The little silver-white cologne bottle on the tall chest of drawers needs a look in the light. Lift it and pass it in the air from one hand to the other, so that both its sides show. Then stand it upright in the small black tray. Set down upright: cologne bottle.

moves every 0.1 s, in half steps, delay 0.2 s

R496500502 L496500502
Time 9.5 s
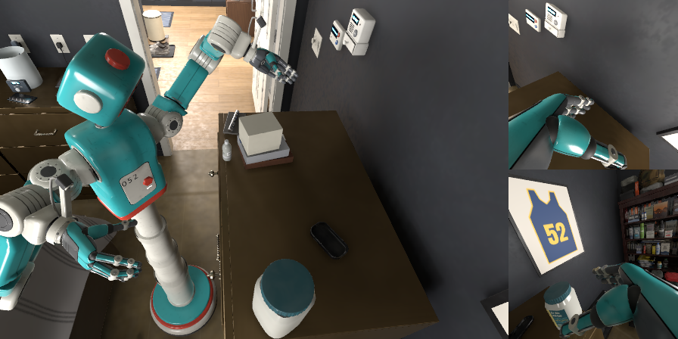C549 R460597296588538529534492406064t510492581i514569582m503570583r492570580l481569568e394629292 L524582392567531433445460427063t510508581i514431582m503430583r492430580l481431568e471595439

hold
Rr500493501l500499501
Ri501500500m501500500r500472496l501484505
R498498500i502500500r501461481l504464497
Rm501500500r502468465l505460478
Rr502485469l503476470
Rl501493478
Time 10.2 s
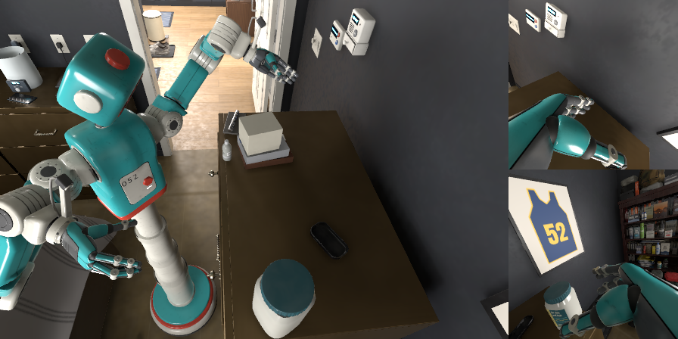C549 R460598296588538529535492406064t510492581i515569582m503570583r492541575l483549572e394629292 L524582392567531433445460427063t510508581i514431582m503430583r492430580l481431568e471595439

Rr500500495l500501490
hold
Rl500501498
Lr500507501l500501501
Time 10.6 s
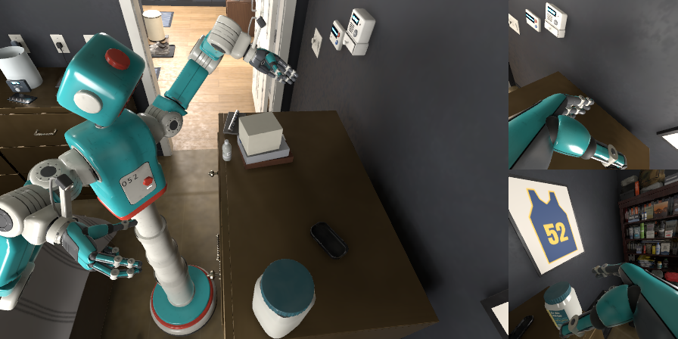C549 R460597296588538529535492406064t510492581i516569582m504570583r494526544l486525542e394629292 L524582392567531433445460427063t510508581i514431582m503430583r492430580l481431568e471595439

Li501500500m501500500r500528496l501516505
Li502500500r501541478l504536497
Lm501500500r502533465l505540478
Lr501514473l503524470
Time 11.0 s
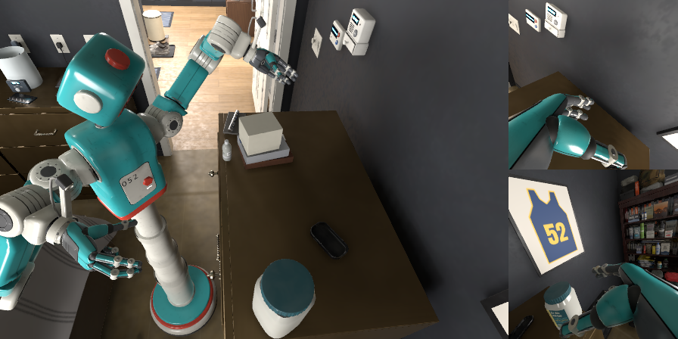C549 R460597296588538529535492406064t510492581i516569582m504570583r493526544l486526540e394629292 L524582392567531433445460427063t510508581i514431582m503430583r492450579l482442572e471595439

Lr500502487l501506477
Lr500500497l500500491
Rt500501500i500499500m500499500
R502504514500498500500t500508502i500495501m500497500l500500499 Lr500500498l500500499
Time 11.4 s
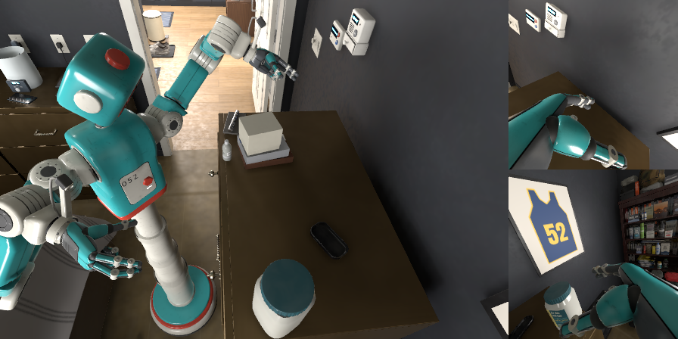C549 R460597296588538529535492406064t510492581i516569582m504570583r493526544l486526540e394629292 L524582392567531433445460427063t510508581i516431582m504430583r493474547l486475542e471595439

R513514530500492500500t501526502i499486503m500488501r500500498
R527524551498486502500t500511502i500494502m500495501r500500499 Ll500500499
R539532569498480502500t501524498i499488501m500489500r500500498l501500499 Lr500500499
R546538581500476502500t499488498i500505498m500503499r500500501l501500500 L498498502l500500499
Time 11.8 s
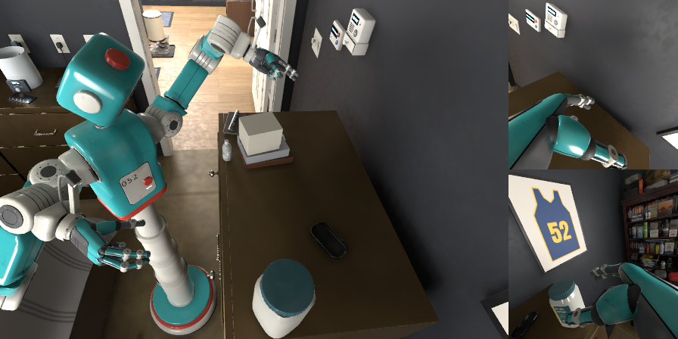C549 R463600300586538533538492408044t510507584i515561584m504562583r493527543l486526539e395630292 L524582392567531433445460427063t510508581i516431582m504430583r493474545l486475541e471595439

R548540585500472504500
R548540587498470504500
R546542589498468504500
R544542589498466504500
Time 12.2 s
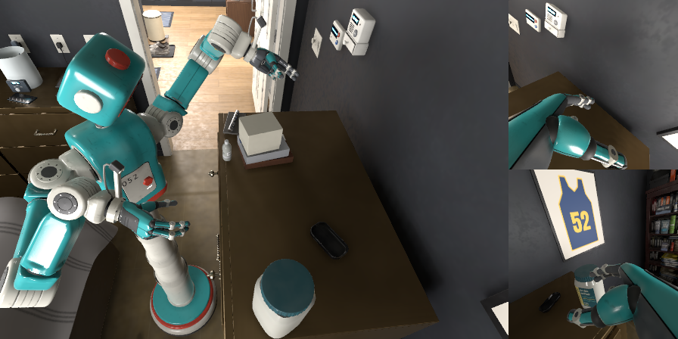C549 R473608317578541547555493417052t510502583i515563583m504563583r494526543l486526539e404633293 L524582392567531433445460427063t510508581i516431582m504430583r493474544l485475540e471595439

R540542589498466504500
R534544589498466502500
R530548591498464502500
R524548592498464504500
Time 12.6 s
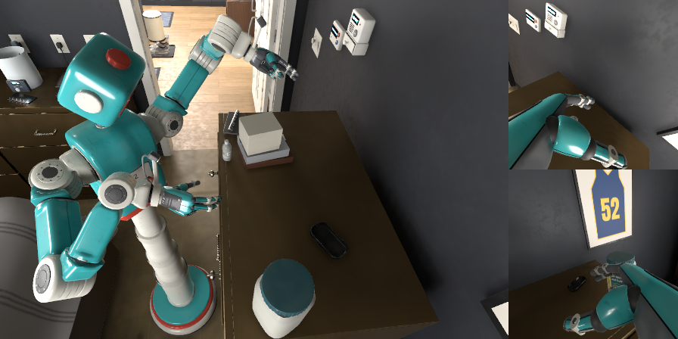C549 R483617337563544564573493432057t509498582i515565583m504564583r494526544l486526539e416637298 L524582392567531433445460427063t510508581i516431582m504430583r493474544l485475540e471595439

R518548594498464504500
R512550594498466504500
R506552594498466504500
R500552594498466504500
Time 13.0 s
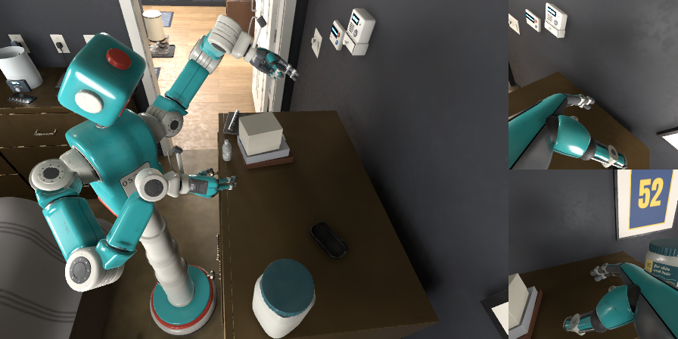C549 R488626354546546576587494451057t509498582i515565583m504564583r494526544l486526539e425642305 L524582393567531433445460427063t510508581i516431582m504430583r493474544l485475540e470595439

R496552594498466504500
R496554592498468504500
R496556590498470504500
R496562586500472502500
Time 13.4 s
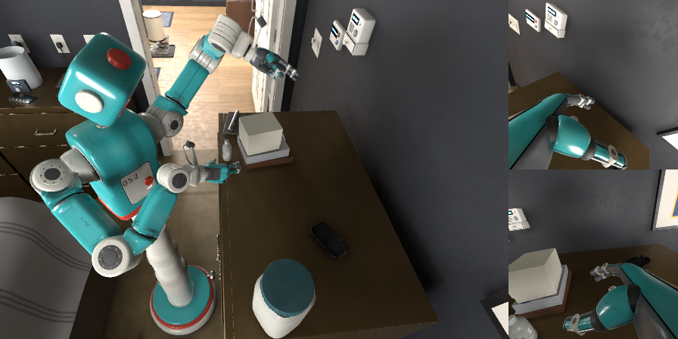C549 R488638375524549584597497474057t509498582i515565583m504564583r494526544l486526539e432648314 L524582393567531433445460427063t510508581i516431582m504430583r493474544l485475540e470595439

R496566578500474502500e521502536
R495562560498480502500e520486524
R495554538498488502500e514486516
R494536520e508494510
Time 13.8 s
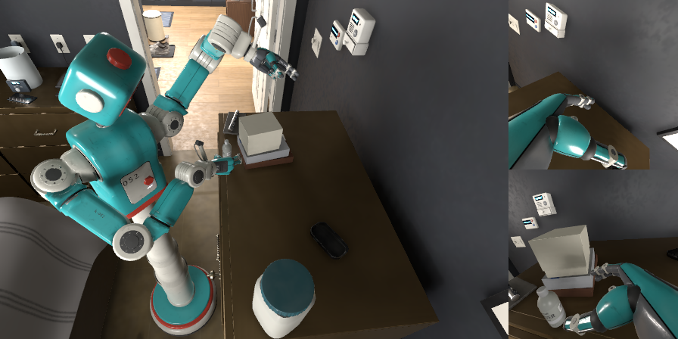C549 R488651394504549587600499495057t509498582i515565583m504564583r494526544l486526539e437651323 L524582393567531433445460427063t510508581i516431582m504430583r493474544l485475540e470595439

R496516506500498500500
hold
hold
hold
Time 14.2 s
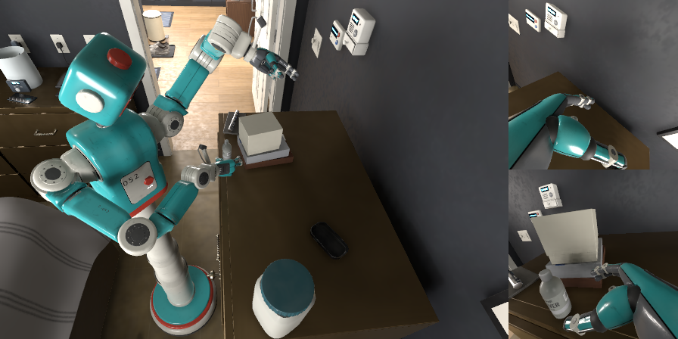C549 R488660399499550587600500501057t509498582i515565583m504564583r494526544l486526539e439650325 L524582392567531433445460427063t510508581i516431582m504430583r493474544l485475540e470595439

hold
R494498500
R492498500
R492498500
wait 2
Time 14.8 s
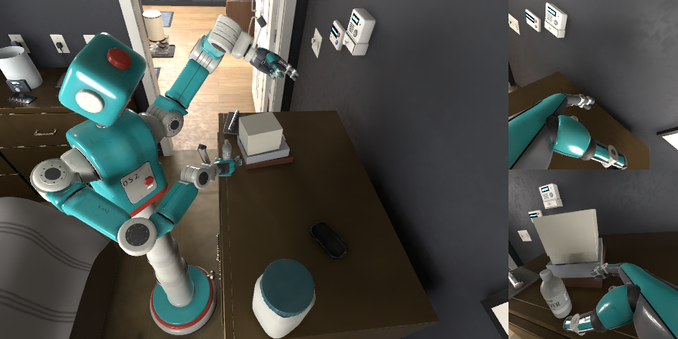C549 R488660399499550587600500501057t509498582i515565583m504564583r494526544l486526539e439650325 L524582393567531433445460427063t510508581i516431582m504430583r493474544l485475540e470595439

R490510516t501501500i500499500m500499500
R489522534t501507501i500496501m500496500r500500499
R489528546t500504500i500496500r499500500
R489528548t500505500r500500499
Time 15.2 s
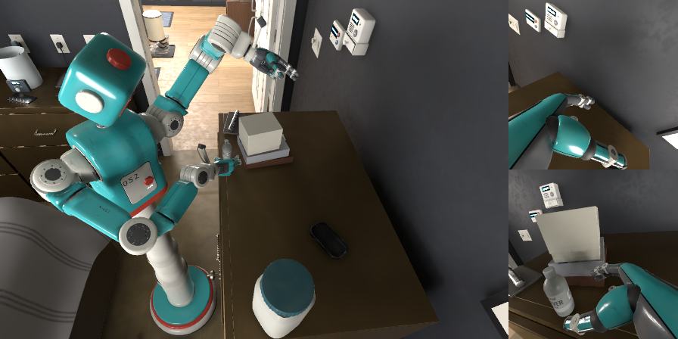C549 R487661401499550587600500501056t510498582i515564583m504564583r494526544l486526539e439651326 L524582392567531433445460427063t510508581i516431582m504430583r493474544l485475540e470595439

R491524540i500498499m500496500r500500501
R495518530t500501500m500498500
R496508516t500508500i500496501m500495500r500500499
Rt500503500i500497501m500498500r500500499
